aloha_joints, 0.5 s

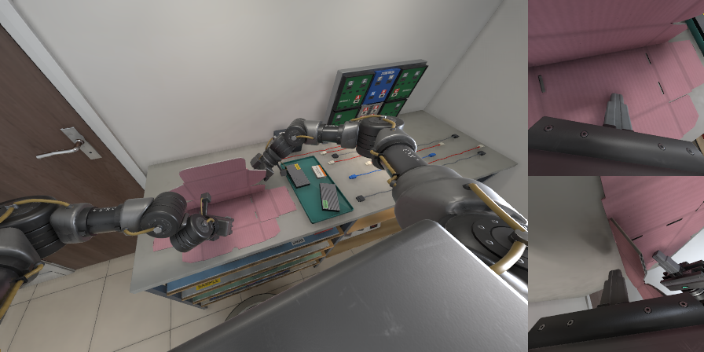R joints 73 40 -91 85 -43 25 60, 556 -135 52, -3 76 -65, -98 11 18, 0. L joints 74 15 -104 117 -51 -51 140, 446 -24 18, 43 -43 -79, -59 -80 11, 0. Torso joints 752. Base. Camera 119 -31 605, 60 -25 -76, -39 -92 0
[1.292, 0.254, -1.808, 2.050, -0.889, -0.889, 2.442, 0.00, 1.277, 0.691, -1.592, 1.491, -0.745, 0.431, 1.050, 0.00, 0.752, 0.000, 0.000, 0.000]

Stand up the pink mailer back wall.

[1.283, 0.351, -1.806, 2.008, -0.794, -0.814, 2.282, 0.00, 1.297, 0.736, -1.648, 1.559, -0.683, 0.148, 0.895, 0.00, 0.752, 0.000, 0.000, -0.001]
